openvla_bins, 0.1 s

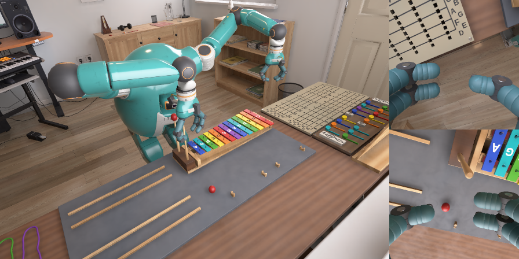R -14 21 785, 7 82 57, 61 -49 62, 39, tips 0 -29 130, 12 27 131, -12 27 130. L 392 -247 1170, 7 82 57, -99 14 -8, 28, tips 0 24 129, 12 -22 131, -12 -22 130. Base. Camera 662, -7 -82 -57

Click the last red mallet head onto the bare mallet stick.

138 148 125 129 137 133 78 128 128 128 128 128 128 128 128 128 128 128 128 128 128 128 58 128 128 128 128 128 128 128 128 128 128 128 128
